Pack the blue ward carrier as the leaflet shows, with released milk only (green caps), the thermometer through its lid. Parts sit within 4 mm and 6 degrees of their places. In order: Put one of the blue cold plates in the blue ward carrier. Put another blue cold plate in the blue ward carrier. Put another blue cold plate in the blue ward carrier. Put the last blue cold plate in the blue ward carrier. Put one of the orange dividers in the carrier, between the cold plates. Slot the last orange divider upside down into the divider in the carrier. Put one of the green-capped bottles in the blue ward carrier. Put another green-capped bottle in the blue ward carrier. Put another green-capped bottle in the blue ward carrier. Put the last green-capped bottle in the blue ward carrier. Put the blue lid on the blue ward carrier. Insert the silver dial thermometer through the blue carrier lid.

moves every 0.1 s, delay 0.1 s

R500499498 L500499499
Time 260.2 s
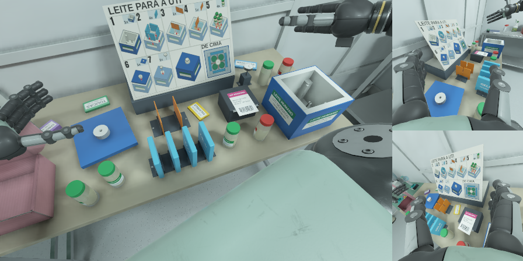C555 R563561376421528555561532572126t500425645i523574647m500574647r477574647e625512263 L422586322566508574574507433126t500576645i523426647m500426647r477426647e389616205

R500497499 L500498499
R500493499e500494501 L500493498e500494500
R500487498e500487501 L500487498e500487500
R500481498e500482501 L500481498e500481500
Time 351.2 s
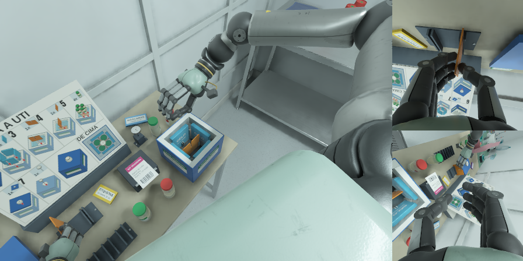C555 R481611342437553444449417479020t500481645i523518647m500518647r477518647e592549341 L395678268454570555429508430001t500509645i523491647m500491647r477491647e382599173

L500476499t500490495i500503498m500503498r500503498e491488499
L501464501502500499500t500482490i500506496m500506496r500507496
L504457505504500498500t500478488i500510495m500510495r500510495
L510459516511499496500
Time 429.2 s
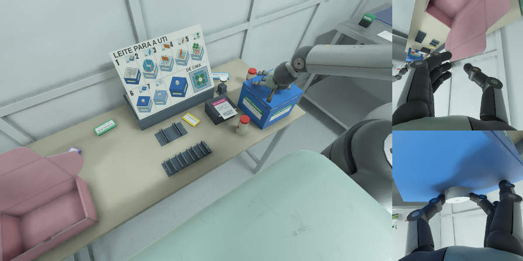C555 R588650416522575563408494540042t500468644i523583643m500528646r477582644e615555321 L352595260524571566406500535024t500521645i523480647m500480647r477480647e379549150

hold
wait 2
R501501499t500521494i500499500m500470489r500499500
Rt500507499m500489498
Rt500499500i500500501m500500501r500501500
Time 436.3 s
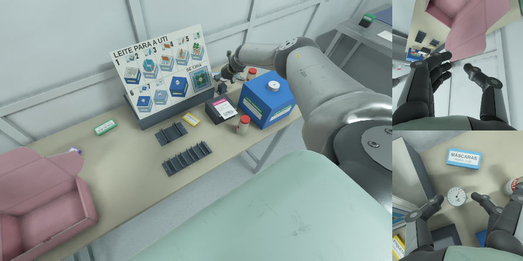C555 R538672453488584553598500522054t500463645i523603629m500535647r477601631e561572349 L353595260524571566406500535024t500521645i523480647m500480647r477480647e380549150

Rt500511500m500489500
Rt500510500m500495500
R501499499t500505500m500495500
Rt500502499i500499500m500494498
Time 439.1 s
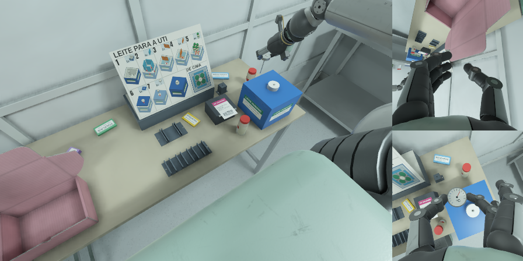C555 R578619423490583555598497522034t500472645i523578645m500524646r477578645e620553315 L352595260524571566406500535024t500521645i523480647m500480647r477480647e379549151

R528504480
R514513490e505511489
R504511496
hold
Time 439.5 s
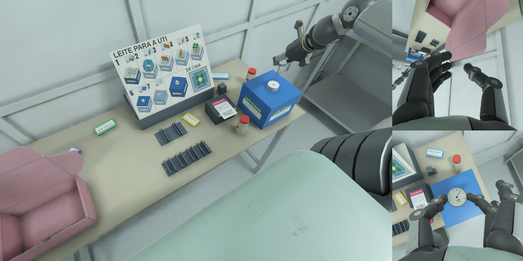C555 R588621417490582556598497522034t500472645i523578645m500524646r477578645e624558308 L352595260524571566406500535024t500521645i523480647m500480647r477480647e378549151

R500501499
hold
hold
R503505498e500493502
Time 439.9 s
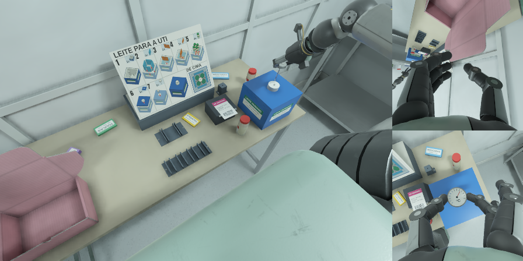C555 R589623416490582556598497522034t500472645i523578645m500524646r477578645e624559307 L352595260524571566406500535024t500521645i523480647m500480647r477480647e379549151

R505511500499498501500e500488503
R505516500499498502500e500489503
R502519500
R501522499
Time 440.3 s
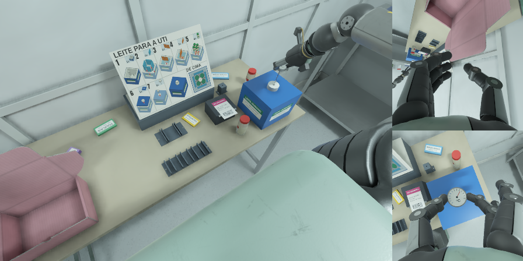C555 R590627417488583555597499523034t500472645i523578645m500524646r477578645e624555308 L352595260524571566406500535024t500521645i523480647m500480647r477480647e379549151

R501523499
R501523498
R501522498
R501520499
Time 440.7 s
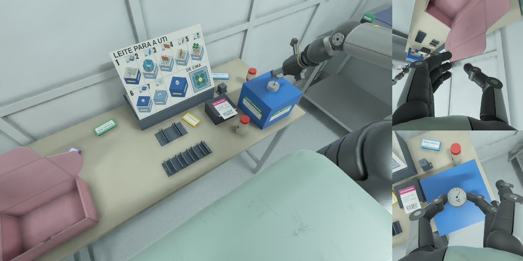C555 R590637417488583555597499523034t500472645i523578645m500524646r477578645e623555310 L352595260524571566406500535024t500521645i523480647m500480647r477480647e379549151

R501517499
R500512498
R500505499
hold
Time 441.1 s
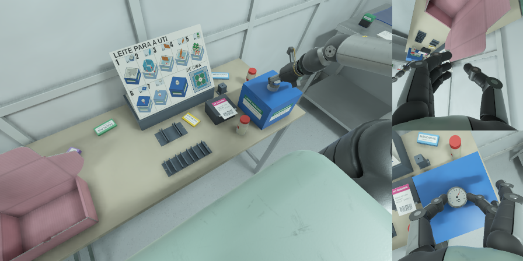C555 R590645417487583555597499523034t500472645i523578645m500524646r477578645e622555312 L352595260524571566406500535024t500521645i523480647m500480647r477480647e379549151

hold
hold
R501499499t500508498m500489497
Rt500501500m500499500
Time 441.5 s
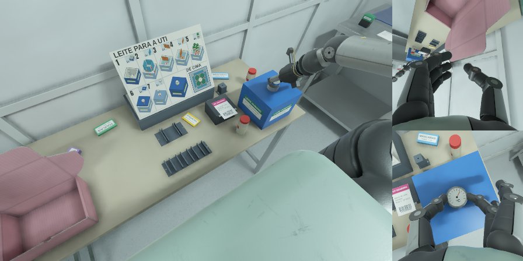C555 R590646417488583555597499523034t500472645i523578645m500524646r477578645e622555312 L352595260524571566406500535024t500521645i523480647m500480647r477480647e379549151

Rt500499500m500501500
hold
Rt500499500m500500499
Rt500499500m500501500
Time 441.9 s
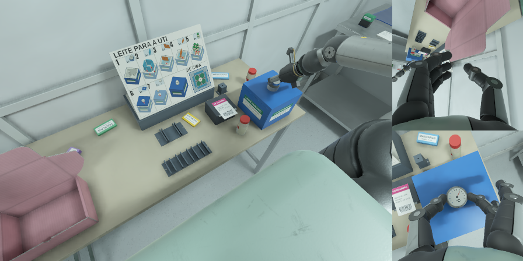C555 R590645417488583555597499523037t500471645i523578645m500526647r477578645e622555312 L352595260524571566406500535024t500521645i523480647m500480647r477480647e379549151

Rt500496500m500504500
Rt500494500i500511494m500506500r500512493
Rt500495500i500514492r500514492
Rt500498500i500517490r500514492
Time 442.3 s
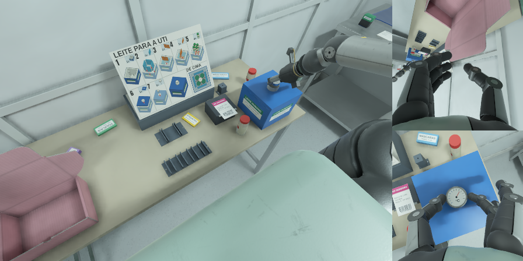C555 R590646417488583555597499523043t500468645i523580644m500529646r477580644e622555312 L352595260524571566406500535024t500521645i523480647m500480647r477480647e379549151

R500495497i500514491r500513491
R501487493t500501500i500510492r500511492
R500478487t500497500i500506495m500504500r500508493
R497470478t500494500m500507500r500505496
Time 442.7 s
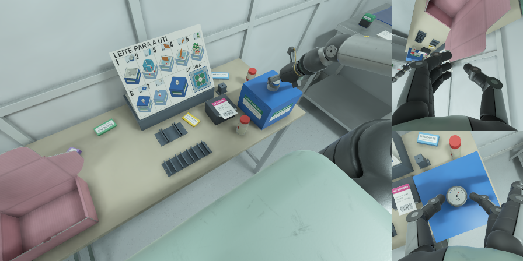C555 R590643415488583555597499523048t500465645i523599632m500532646r477598633e623555310 L352595260524571566406500535024t500521645i523480647m500480647r477480647e379549150

R494467470t500490500m500510500
R492466465i500501499m500508500r500503497e513506470
R491470468r500502498e509507476
R493478476e505505484
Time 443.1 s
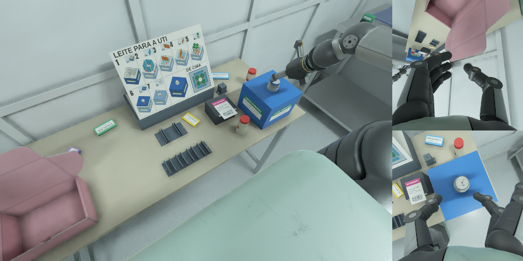C555 R588630404488583555597499523064t500458645i523602629m500540646r477602630e629556298 L352595260524571566406500535024t500521645i523480647m500480647r477480647e379549151

R496487485r500502498
hold
R500499498
hold
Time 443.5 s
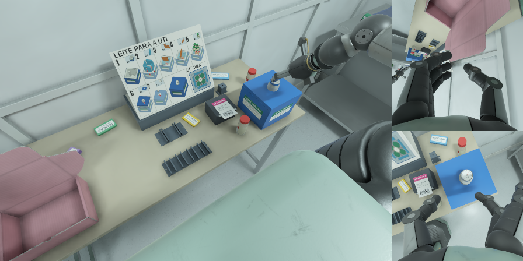C555 R586624397488583555597499523069t500456645i523602629m500542646r477601631e631558293 L352596260524571566406500535024t500521645i523480647m500480647r477480647e379549151

hold
hold
hold
hold
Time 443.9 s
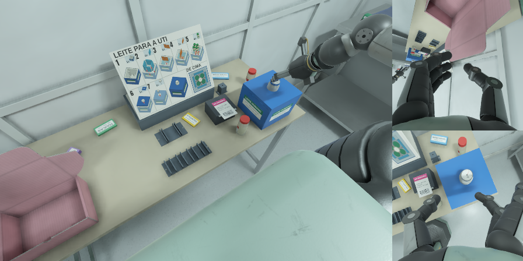C555 R586624397488583555597499523069t500456645i523602629m500542646r477601631e631558293 L352595260524571566406500535024t500521645i523480647m500480647r477480647e379549151

hold
hold
hold
hold
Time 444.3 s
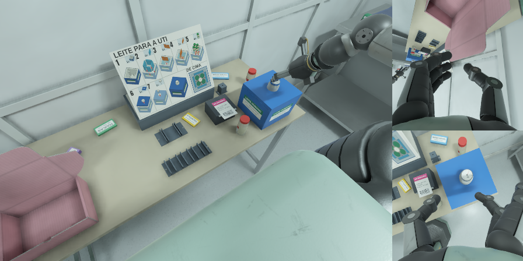C555 R586624397488583555597499523069t500456645i523602629m500542646r477601631e631558293 L352595260524571566406500535024t500521645i523480647m500480647r477480647e379549151

hold
hold
hold
hold
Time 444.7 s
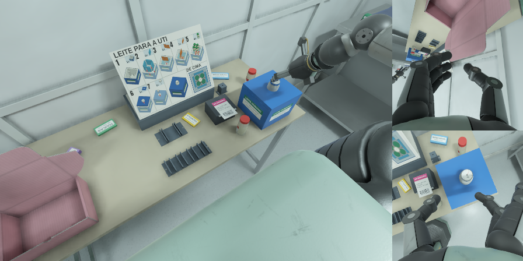C555 R586624397488583555597499523069t500456645i523602629m500542646r477601631e631558293 L352595260524571566406500535024t500521645i523480647m500480647r477480647e379549151

done
